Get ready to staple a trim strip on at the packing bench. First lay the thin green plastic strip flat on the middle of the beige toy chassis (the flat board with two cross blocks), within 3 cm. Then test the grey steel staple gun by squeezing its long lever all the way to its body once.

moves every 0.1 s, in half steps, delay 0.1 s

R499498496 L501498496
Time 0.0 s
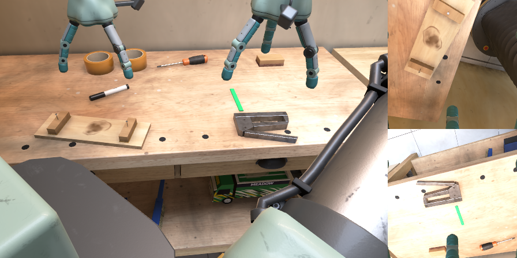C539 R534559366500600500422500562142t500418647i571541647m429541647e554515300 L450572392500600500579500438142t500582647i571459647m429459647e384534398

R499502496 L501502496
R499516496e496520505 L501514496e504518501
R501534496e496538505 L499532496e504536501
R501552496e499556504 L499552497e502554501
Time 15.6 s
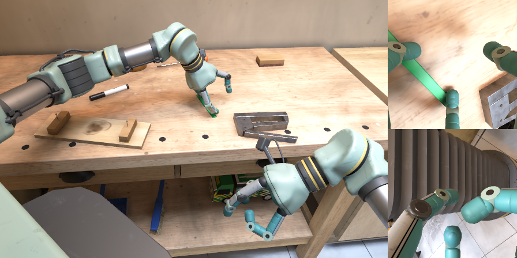C539 R520618329418557491557582506010t500500647i517509609m483510608e578588264 L516624435545587519581451532077t500547646i540476646m460477647e424585398

L457500485493500513500
L469500487i500500501
L476500489498500506500
L486500493499500504500m499497500
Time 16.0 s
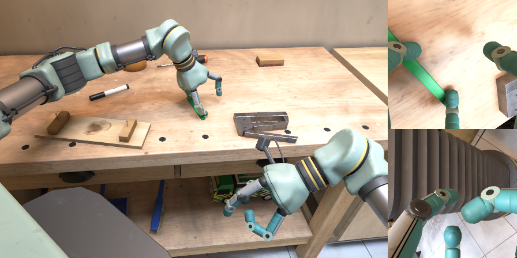C539 R520618329418557491557582506010t500500647i517509609m483510608e578589264 L510624433540590516583456534077t500547646i540477647m460476647e421584399

hold
hold
hold
L501492498499502504500
L503482499497502508500t500496499i496501497m503501499
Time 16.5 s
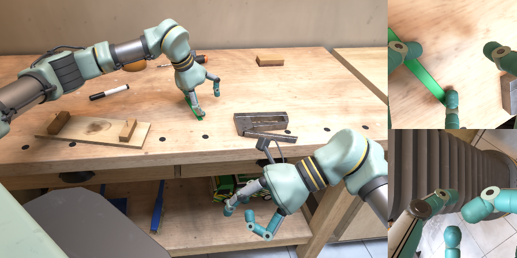C539 R520618329419557491557582506010t500500647i517509609m483510608e578588264 L509624432539591516584458534077t500547646i540477647m460476647e421583399

L504468501498500512500t500490493i489506488m510506490
L505458504499500515500t500488489i490506488
L497456508498498518500t500488488i490506489m510508488
L489456513497500520500t500490493i493505495m509506494
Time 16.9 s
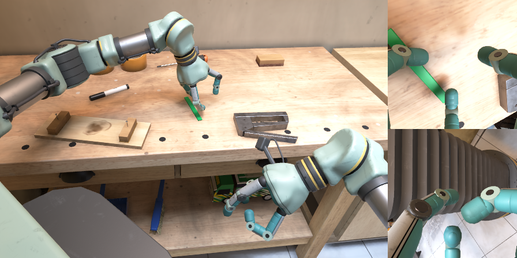C539 R520618329419557491557582506010t500500647i517509609m483510608e578588264 L509621433533593514587464534057t500537640i530482638m468481639e424578399

L477460517494498521500t500494496i497502497m503502496
L471466522495500520500i497502499m502501499
L469474521495498520500t500499501i497502499m504502498
L472480520498500518500t500499502i487507493m514508493
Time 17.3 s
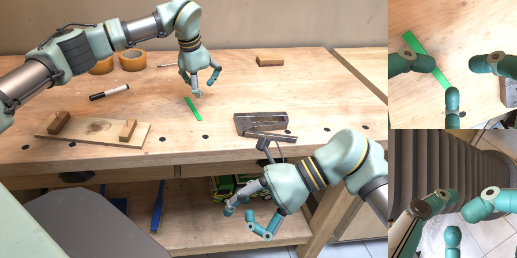C539 R520618329419557491557582506010t500500647i517509609m483510608e578588264 L505614436520597512591477536041t500528632i524486632m475485633e432567397

L475482517498500516500t500503502i499500500m502501500
L476484513498500512500t500499499
L480486510499498510500
L482488508499498508500
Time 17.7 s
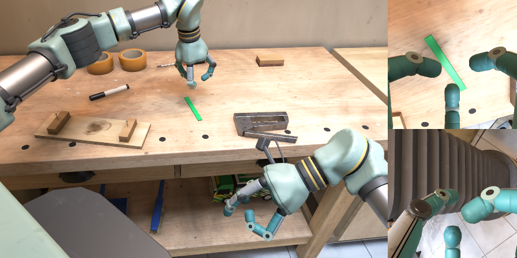C539 R520618329418557491557582506010t500500647i517509609m483510608e578588264 L501611439511599510592486536034t500529634i520488631m480488631e435563396

hold
hold
hold
hold
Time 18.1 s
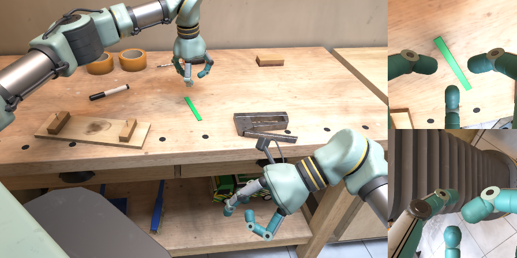C539 R520618329418557491557582506010t500500647i517509609m483510608e578588264 L499610441508599510592489537036t500527633i522487632m478487633e436562396

hold
L498510489497502503500
L497524478494502504500
L496542463491502507500
L497552454491502507500
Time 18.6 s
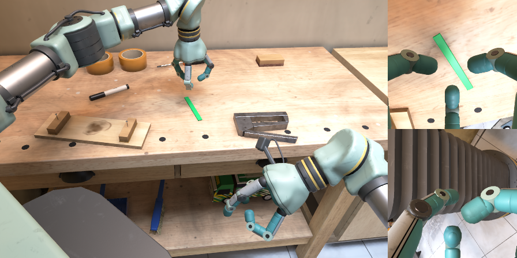C539 R520618329419557491557582506010t500500647i517509609m483510608e578588264 L499613439506600508593492536036t500527633i522487632m478487633e437562395

L495556454488502509500
L498556459488502509500
L496552469
L497546478
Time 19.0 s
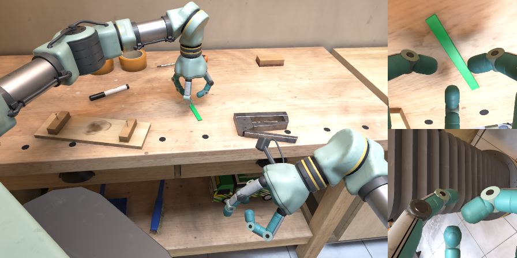C539 R520618329419557491557582506010t500500647i517509609m483510608e578588264 L499623431501600501593499535036t500527633i522487632m478487633e436568396

L496538488
L498528495
L497516497
L499504497500500500500
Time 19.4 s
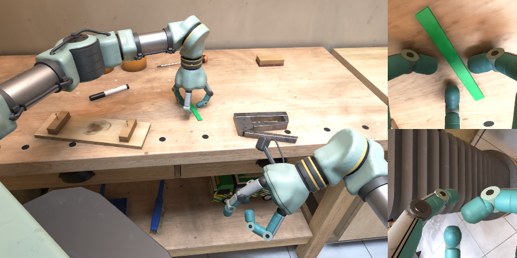C539 R520618329419557491557582506010t500500647i517509609m483510608e578588264 L499630429500600500593500536036t500527633i522487632m478487633e436573396

hold
Lt500495499i497502500m503502500
Lt500494499i496503500m504503500
Lt500495500m504503500
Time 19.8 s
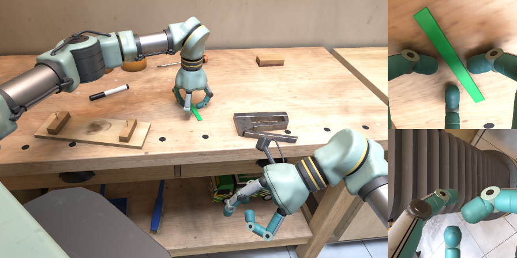C539 R520618329418557491557582506010t500500647i517509609m483510608e578588264 L499631429500600500593500536031t500523632i520488632m480488633e436573396

Lt500497500i496503500m504503500
Lt500497500i496502500m504502500
Lt500497500i496502500m504502500
Lt500497500i496502500m505502500
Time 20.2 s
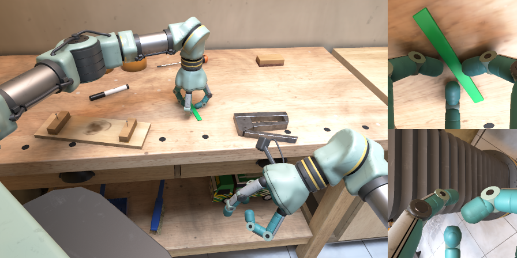C539 R520618329418557491557582506010t500500647i517509609m483510608e578588264 L499631429500600500593500536021t500519632i516491632m484491633e436573396

Lt500496500i496502500m504502500
Lt500496500i496502500m504503500
Lt500501500i501500500m505503500
Li501500500
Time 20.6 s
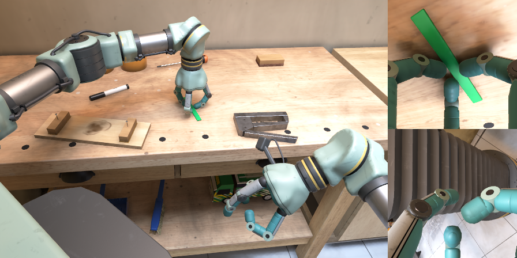C539 R520618329419557491557582506010t500500647i517509609m483510608e578588264 L499630429500600500593500535015t500517633i513492633m488492634e436573396

Lm505504499
Lt500496498i497502498m502502497
Lt500494498i494504497m503503496
Lm502503496
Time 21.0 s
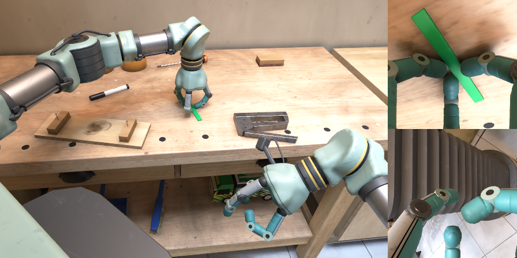C539 R520618329418557491557582506010t500500647i517509609m483510608e578588264 L499630429500600500593500535013t500518633i512492632m491492633e436573396

Li497503498
Li499504499m501505498
Li500504499m500505499
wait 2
L497480497
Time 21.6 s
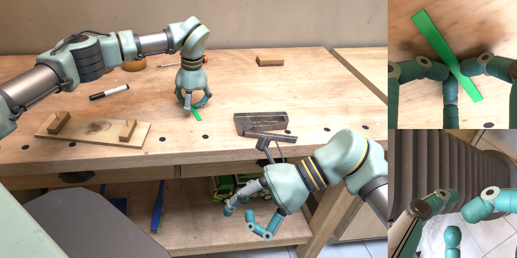C539 R520618329419557491557582506010t500500647i517509609m483510608e578588264 L499630429500600500593500536012t500518633i510492631m492493632e436573396

L497456497500496500500
L496422499500486500500
L491404495500472500500i498502499m502503498
L466404482500462500500e474458508
